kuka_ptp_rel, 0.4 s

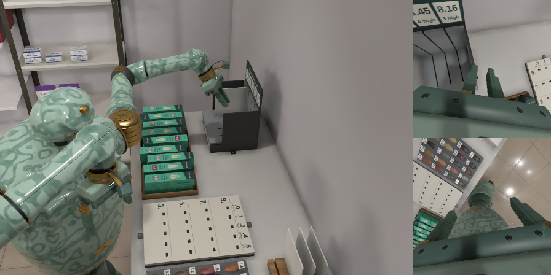R joints 139 30 -85 106 -94 129 -144, 333 -100 407, 0 0 -100, 0 -100 0, 110. L joints 95 138 -78 99 129 -80 0, 171 704 238, 55 17 -82, 28 -96 -1, 20. Torso joints 332. Base. Camera 890 -559 1140, -43 68 -60, 84 54 1

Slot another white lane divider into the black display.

R: PTP_REL {A1 0.15, A2 -0.01, A3 0.00, A4 -0.11, A5 0.02, A6 0.13, A7 -0.13}
L: PTP_REL {A1 -0.87, A2 -9.17, A3 0.70, A4 10.36, A5 -2.14, A6 2.76, A7 4.47}
SET_torso({t1 -0.9})
